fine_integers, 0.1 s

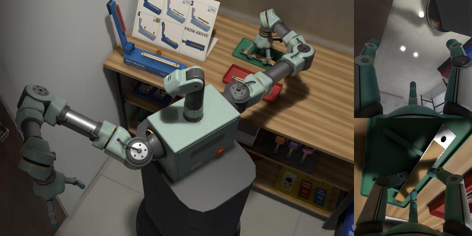R 331 -656 807, 0 0 -100, -42 91 0, 51, tips 0 -19 148, 34 22 147, -34 21 147. L 47 502 1051, 0 0 -100, 0 -100 0, 142, tips 0 82 147, 71 -41 147, -71 -41 147. Camera -587 496 2187, 49 -34 -80, -57 -82 1
33110,-65569,80661,-6706,30683,-33,5054,0,-1897,14756,3420,2170,14666,-3423,2134,14689,4715,50207,105150,31413,3,-32,14210,0,8202,14656,7110,-4104,14652,-7111,-4103,14652

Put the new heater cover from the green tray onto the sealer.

33141,-65560,80657,-6709,30683,-31,3580,0,-697,14256,3420,1670,14666,-3423,1734,14589,4704,50205,105152,31393,1,-34,14210,0,8202,14656,7111,-4105,14652,-7111,-4103,14652
